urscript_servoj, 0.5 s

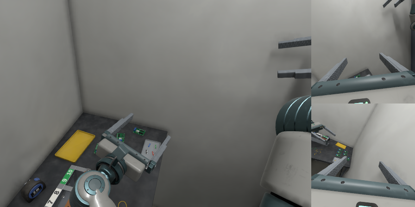R joints 47 -4 -23 143 49 -110 173, 469 88 532, 42 81 -40, 88 -26 39, 128. L joints -44 18 61 122 123 -62 100, 300 499 313, 90 -43 -10, -44 -88 -16, 128. Torso joints 911. Camera -141 514 744, 80 -5 -60, 3 -99 12
servoj([0.8282, -0.0715, -0.4047, 2.4968, 0.8581, -1.9125, 3.0114]) # right
rq_move(0) # right
servoj([-0.7651, 0.3193, 1.0727, 2.1250, 2.1512, -1.0875, 1.7438]) # left
rq_move(0) # left
set_torso([0.911])

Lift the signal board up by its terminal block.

servoj([0.8101, -0.1174, -0.4104, 2.4721, 0.9304, -1.8759, 2.9915]) # right
rq_move(158) # right
servoj([-0.7653, 0.3642, 1.0023, 2.1084, 2.0434, -1.0204, 1.8014]) # left
rq_move(159) # left
